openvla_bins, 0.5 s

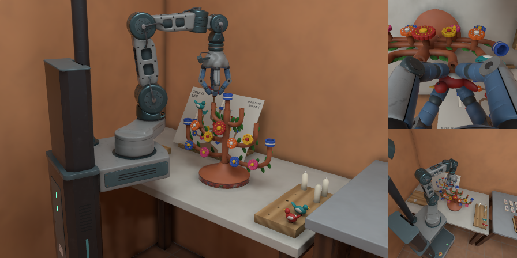R 82 -152 1673, -2 95 30, -9 -30 95, 22, tips 0 -19 157, 20 0 157, 0 21 157, -20 0 157. Base. Camera 712, 2 -95 -30

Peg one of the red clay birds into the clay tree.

127 145 132 128 128 128 11 128 128 128 128 128 128 128 128 128 128 128 128 128 128 128
